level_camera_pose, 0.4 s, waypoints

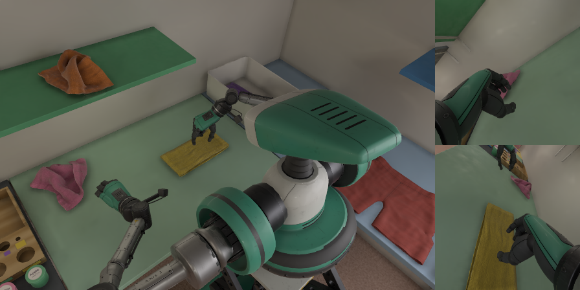R 22 948 920, -7 100 -3, -90 -7 -42, 34, tips 15 13 124, 15 80 126, 7 44 74, -10 40 66, -21 39 59. L -266 941 630, -36 86 36, 63 50 -60, 34, tips 14 -23 124, 21 -71 125, 4 -72 125, -13 -72 122, -28 -74 109. Base. Camera 1015, 6 72 69, 100 -9 0
R505737480493600497410493458034t500500500i500500500m500500500r500500500l500500500 L434735408464586536563550440034t500500500i500500500m500500500r500500500l500500500 B500500500

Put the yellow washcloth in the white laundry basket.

R500742479500600499427499432035m500500499 L418737398456581539562558448033t500499500l500501500
